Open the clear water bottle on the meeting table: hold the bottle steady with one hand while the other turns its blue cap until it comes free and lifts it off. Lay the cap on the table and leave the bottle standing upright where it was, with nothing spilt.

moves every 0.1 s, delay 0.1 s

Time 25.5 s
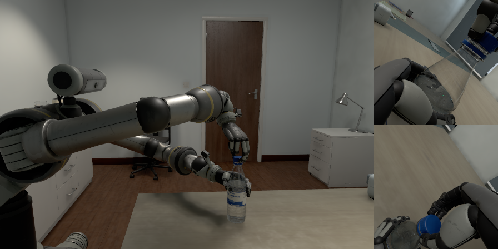C511 R543564441500600500545500411028t513517605i520556606m505558605r492534555l482532550e480524403 L544589437511518402401501489042t514490604i518435605m505435605r490431602l477424591e461581533

Rt501517496i499495498m500493498r500500497l501500498
R501501500500493500500t501515496
R501501500500475500500i499493498m500493498l501500498
R501500499500459500500r500500498l500500498
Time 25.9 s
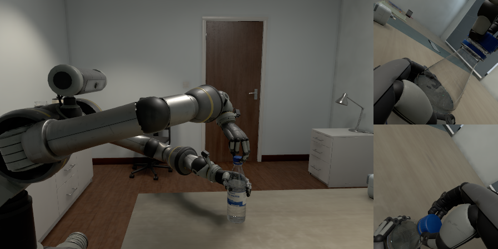C511 R543564442500600500553500415025t513520604i520557605m506558605r492534553l483533548e480524402 L544589437511517402401501489042t514490604i518435605m504435605r490431602l478424591e461581533

R501500499500453500500t500515496i499492498m499492497r500500498l500500498
R501500500500452500500t500516496r499500498l500500498
R501500500500451500500t499516496r499500498l500500498
R501500499500451501500m500493498r500500498
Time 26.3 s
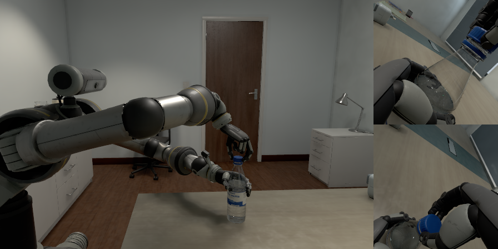C511 R543564442500600499595500469025t514519604i519556605m505557605r492533551l483533545e478523384 L544589437511517402401501489042t514490604i518436605m504435605r490431602l478424591e461581533

R501500499500452501500e491509468
R501501499501452500500 Ll499501501
R501500499501453500500r500501499l500501499
R502499499501459500500
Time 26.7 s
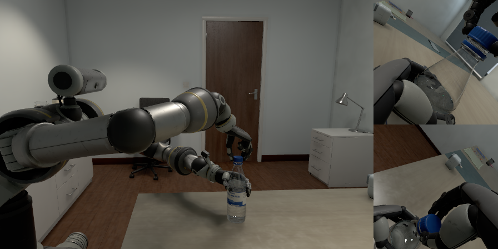C511 R543564442500600499592500539025t514520604i519557605m505557605r492533549l482533544e474527371 L544589437511518402401501489042t514490604i518435605m504435605r490431602l477424591e461582533

R502497500501477500500
R502493499500493500500
R501487499t499516496m500492497r499501499l500501499
R501486500
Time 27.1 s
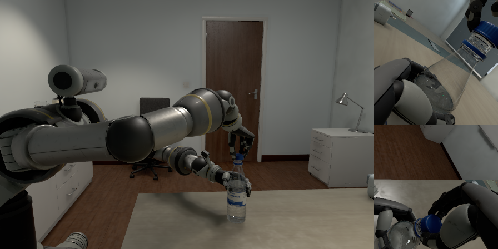C511 R543561441501600500577500564025t513520604i519556605m505557605r492534548l482534544e474531368 L544589437511517402401500489042t514490604i518435605m504435605r490431602l477424591e461582533

R501492500
hold
hold
R503500488500502501500t502516496r500501499 Lt498470494i499514498m501512497r499504500l500502501
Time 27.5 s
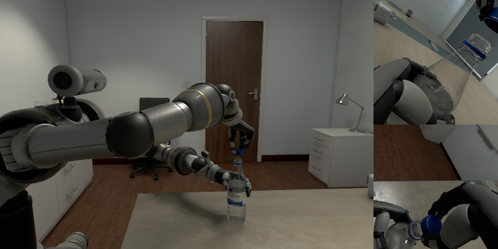C511 R543558441501600500577500564025t511520604i519556605m505558605r491535547l482535543e474529369 L544589437511517402401500489042t514490604i518435605m504435605r490431602l477424591e461582533

R506499473500504500500 Lt498486499i500507500m500505499r500502500l500501500
R509502459500507500500 Lt499500500i500500501m499500500r501500500l500499500
R509509454500509500500 Lt499500500i500499500m499499500r500499500
R508522457500510500500e488508477 Lt499499500r500499500
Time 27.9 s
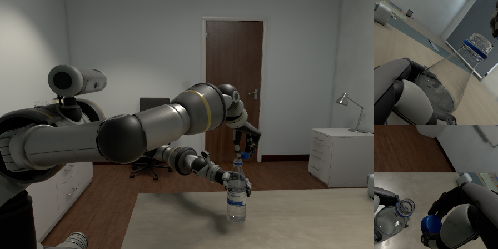C511 R546558429501600500581500558025t512520604i519556605m505558605r491536547l482535543e472530364 L544589438511517402401500489046t515493604i519433606m504434606r491430602l478424591e461582533

R507535465500511500500e490511481 Lt499498500i500500499m500499500r500499500l499499500
R505543477500510500500 Lt499499500i500499500m500498500r500498500l499498499
R503550485500509500500 Lt499503500i499494500m500493500r500494500l499496498
R502553492500508500500 Lt498507500i499490500m500489499r499490500l499492497
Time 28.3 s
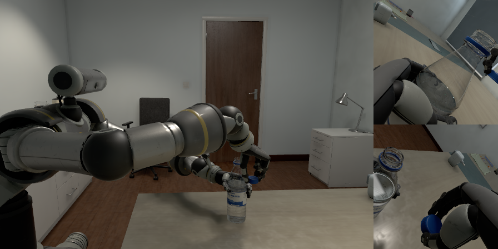C511 R549574415500600500589500545025t512520604i519556605m505558605r491536547l482535543e468535355 L544590437511518402401500489050t515494604i519431605m504432606r491428602l477422591e460582533

R501553496500508500500 Lt497511500i499487499m500488499r499489500l500492496
R500553499500507500500t503516496 Lt498511500i499489500m500489500r499489500l500494497
R500552500500506500500 Lt499510499i500490499m500490500r499491500l500496498
R500548501500506500500e503517505 Lt500507499i500494500m500491500
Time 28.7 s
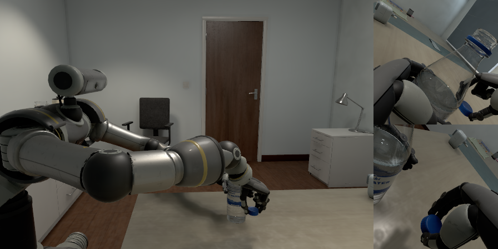C511 R549596413500600500594500535025t513520604i519556605m505557605r491536547l482535543e467544354 L544590438511518402401500488075t512506604i518417605m503418605r490415602l477414587e460582533

R500541501500506500500 L500500502i500495499r500497500
R500531500500505500500 L498497513
R500522500500503500500 L497494525
R500513501500502500500 L496489537
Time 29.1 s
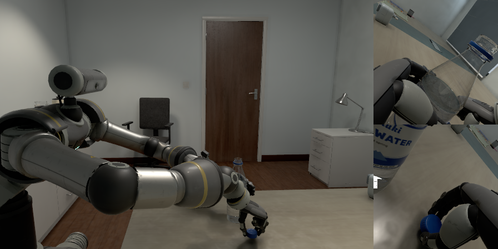C511 R549612413500600500596500527025t513519604i519556605m505557605r491536547l482535543e468551356 L543589441511518402401500488080t512511603i518413605m503411605r490410602l476412586e460581535

R500508500 L495484543
L495478545
L495474542
L496474534
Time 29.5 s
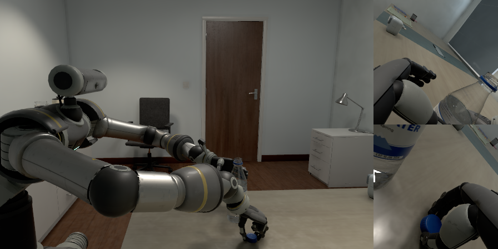C511 R549615414500600500597500526025t513519604i519556605m505557605r491536547l482535543e469553357 L541581459512518402401500488080t512511603i518413605m503411605r490410602l476412586e456569549

L498479524
R500501500 L499488512
hold
hold
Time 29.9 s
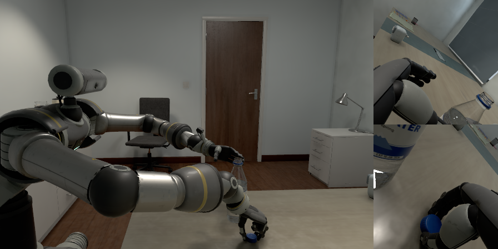C511 R549615414500600500597500526025t513519604i519556605m505557605r491536547l482535543e469553357 L540574468511518402401500488080t512511603i518413605m503411605r490410602l476412586e453556557

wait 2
Rt500516496
R499501500
hold
R499500499
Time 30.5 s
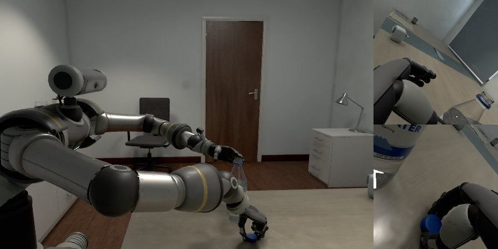C511 R549615414500600500597500526025t513520604i519556605m505557605r491536547l482535543e469553357 L540574468511518402401500488080t512511603i518413605m503411605r490410602l476412586e453556557

hold
hold
hold
R500501500t501514497i500494499m500493498
Rt500506499i500497499m500497499
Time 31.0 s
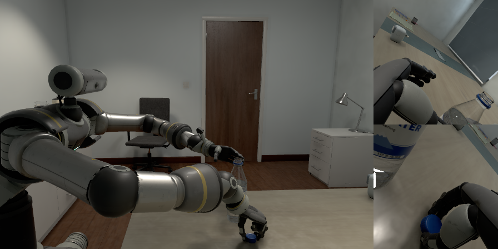C511 R549615413500600500597500526025t513520604i519556605m505557605r491536547l482535543e468553356 L540574468511518402401500489080t512511603i518412605m503411605r490410602l476412586e453556557

R500502500t500499500i499500500m500501500
Ri499501500 L501501499
Rt500499500m500501500
Rt500499500i500501500m500501500
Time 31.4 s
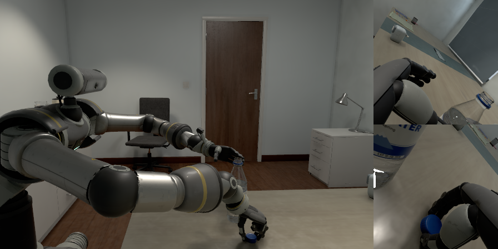C511 R549615414500600500597500526028t512518604i519557605m505559605r491536547l482535543e468553356 L540574468511518402401500489080t512511603i518412605m503411605r490410602l476412586e453556557

Rt500498500i500503500m500502500
R500500500t500493500i500508500m500507500r500500501l500500501
R499493500500500499500t501489500i501514500m500512500r500499503l500499503
R499482499500500497500t501486500i501518499m500514500r500498504l501498506
R495466497501500492500t500488500i501513500m500512500r500500504
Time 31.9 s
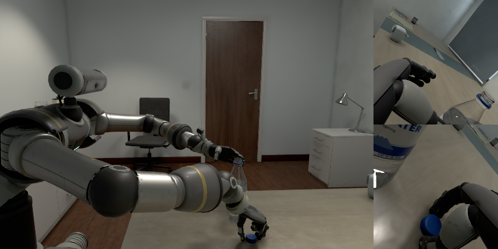C511 R549614413501600500597500526040t512513604i519564605m505565605r491535548l482534544e468553356 L540574468511518402401500489080t512511603i518412605m503411605r490410602l476412586e453556557

R491455494501500486500t500489500i500510500m500510500r500500503l500500503
R485452490501500483500t500490500i500508500m500510500r500500502l500500502 L499500500
R482454488501500483500i500506500r500500502
R482463488501500486500t500497500
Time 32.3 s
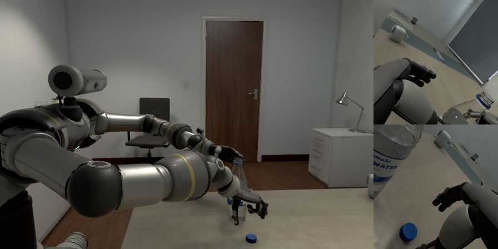C511 R545597411519598501595482526069t513498604i520580605m505579605r492535552l482533548e461548347 L540574468511518402401500489080t512511603i518412605m503411605r490410602l476412586e453556557

R485473490501500490500r500500502
R491486494501500495500l500500501
R498496497500500498500
hold
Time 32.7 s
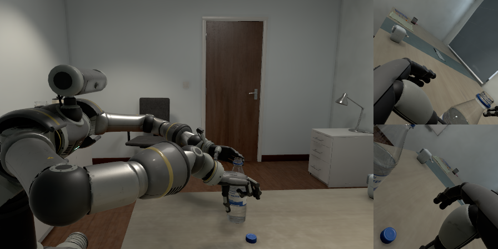C511 R540585407534594503591467525076t513495604i520584605m505583605r492535554l482533549e453546338 L540574468511518402401500489080t512511603i518412605m503411605r490410602l476412586e453556557

R500501500r500499501
hold
hold
hold
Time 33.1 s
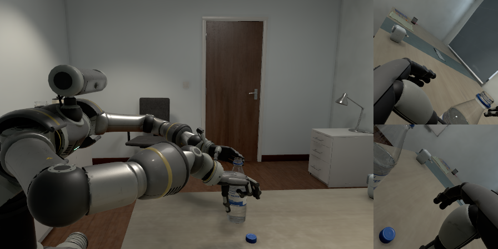C511 R540584407535594502591466525076t513495604i520584605m505583605r492534555l482533550e453546338 L540574468511518402401500489080t512511603i518412605m503411605r490410602l476412586e453556557

hold
hold
hold
hold
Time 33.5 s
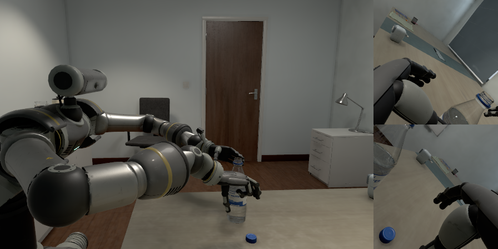C511 R540584407534594502591466525076t513495604i520584605m505583605r492534556l482533550e453546338 L540574468511518402401500489080t512511603i518412605m503411605r490410602l476412586e453556557

hold
hold
